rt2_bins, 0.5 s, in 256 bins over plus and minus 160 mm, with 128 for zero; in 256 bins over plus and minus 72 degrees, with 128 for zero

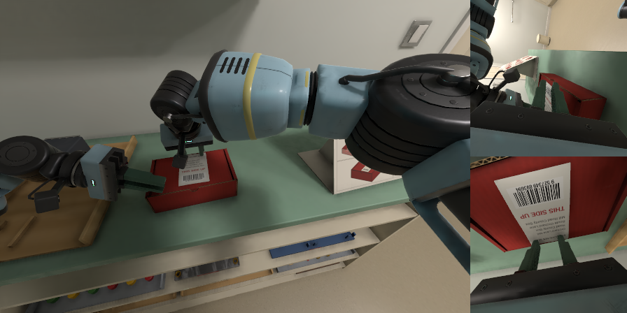R 578 143 85, 41 13 -90, -30 95 1, 36. L 438 178 110, 9 -92 -38, -4 37 -93, 12. Base. Camera 222 4 380, 76 4 -65, 5 -100 0

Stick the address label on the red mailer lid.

0 128 128 128 128 128 128 172 134 180 156 127 128 128 227 128 128 128
